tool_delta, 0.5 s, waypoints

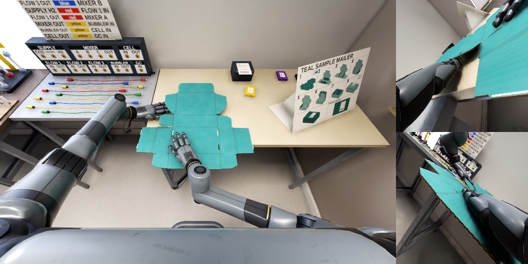R -74 673 328, -15 92 35, -35 -38 86, 31, tips 57 104 74, 34 145 93, 6 156 97, -22 147 94. L -225 664 548, 27 93 25, -83 36 -43, 26, tips 56 -104 74, 33 -141 99, 6 -151 104, -22 -144 97. Base. Head 0 55. Camera 1482, 0 82 57, 100 0 0

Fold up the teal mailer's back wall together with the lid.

R499494510506500500485t502499501i499492510m500493508r501492509 L504482456519504528501t500500500i500499500m500497496r500500500 B500500500 E501500
